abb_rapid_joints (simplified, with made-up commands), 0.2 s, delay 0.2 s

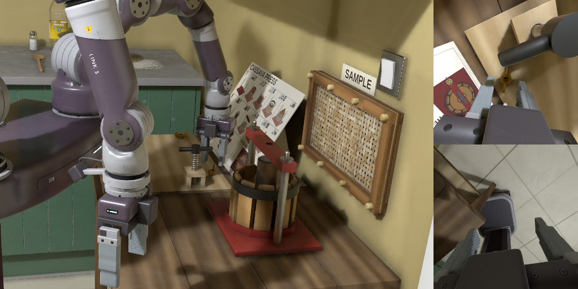R joints -7 -3 51 113 0 19 7, 311 -159 142, 0 0 -100, 0 -100 0, 94. L joints 62 42 32 78 0 28 -155, 259 568 55, 0 0 -100, -100 4 0, 39. Torso joints 749. Base. Camera 630 -905 624, -23 92 -33, 96 26 7
T_ROB_R: MoveAbsJ [-6.6,-2.9,50.8,113.4,-0.1,18.8,6.8], v10, fine, tool0;
T_ROB_R: g_MoveTo 94.0;
T_ROB_L: MoveAbsJ [62.4,41.7,31.9,78.3,0.2,27.7,-155.0], v10, fine, tool0;
T_ROB_L: g_MoveTo 39.0;
Set_torso [748.7];
Set_base [0.0,0.0,0.0];

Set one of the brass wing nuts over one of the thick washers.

T_ROB_L: MoveAbsJ [62.5,45.1,32.1,76.1,0.2,26.5,-154.5], v80, fine, tool0;
T_ROB_L: g_MoveTo 28.0;
Set_base [0.1,-0.2,0.0];
